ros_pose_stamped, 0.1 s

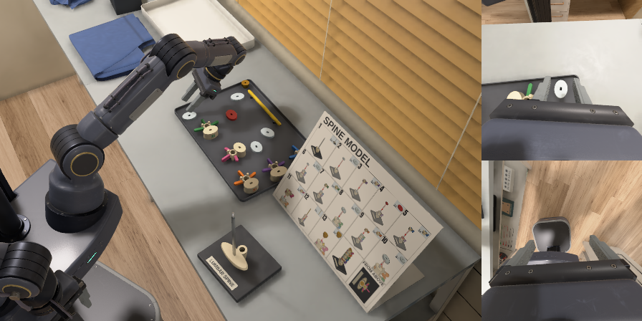R 369 -151 1042, 0 0 -100, 0 -100 0, 110. L 76 631 850, -42 -54 -73, -79 61 0, 44. Base. Camera 866 -298 1981, -35 55 -76, 85 53 -1
right_pose: {position: {x: 0.3695, y: -0.1508, z: 1.0424}, orientation: {x: 1.000, y: 0.000, z: -0.001, w: 0.001}}
right_gripper: {position: 0.1100}
left_pose: {position: {x: 0.0763, y: 0.6305, z: 0.8497}, orientation: {x: 0.410, y: -0.835, z: 0.161, w: 0.329}}
left_gripper: {position: 0.0441}
base: {forward: 0.0000, left: 0.0000, turn_left: 0.000}

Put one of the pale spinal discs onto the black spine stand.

right_pose: {position: {x: 0.3695, y: -0.1508, z: 1.0423}, orientation: {x: 1.000, y: 0.000, z: 0.000, w: 0.000}}
left_pose: {position: {x: 0.0763, y: 0.6308, z: 0.8439}, orientation: {x: 0.410, y: -0.835, z: 0.162, w: 0.329}}
base: {forward: 0.0000, left: 0.0001, turn_left: 0.000}
